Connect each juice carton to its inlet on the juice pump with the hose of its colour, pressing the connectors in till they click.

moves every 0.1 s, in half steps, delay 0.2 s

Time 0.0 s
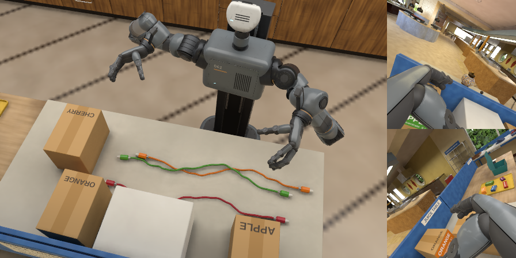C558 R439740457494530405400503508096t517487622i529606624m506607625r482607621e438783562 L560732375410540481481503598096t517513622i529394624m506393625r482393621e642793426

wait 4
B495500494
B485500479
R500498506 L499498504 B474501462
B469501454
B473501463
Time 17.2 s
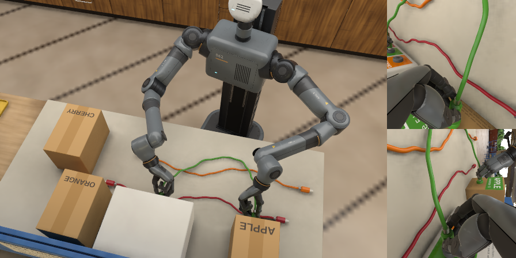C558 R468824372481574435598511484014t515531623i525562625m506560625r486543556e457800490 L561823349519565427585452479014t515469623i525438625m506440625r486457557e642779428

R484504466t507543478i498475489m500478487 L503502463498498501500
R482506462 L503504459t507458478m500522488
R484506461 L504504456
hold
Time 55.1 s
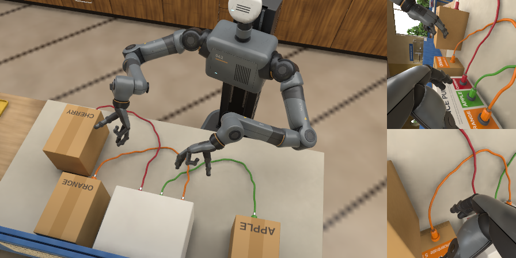C558 R414792424431542442561578484096t516487622i529606623m506607624r487540566e433789532 L502792384477573435596506472096t517513622i529394623m506393625r487460567e614796421

hold
hold
hold
hold
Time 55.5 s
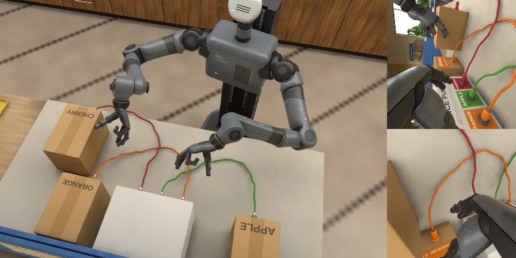C558 R414792424431542442561578484096t516487622i529606623m506607624r487540566e433789532 L502792384477573435596506472096t517513622i529394623m506393625r487460567e614796421

done
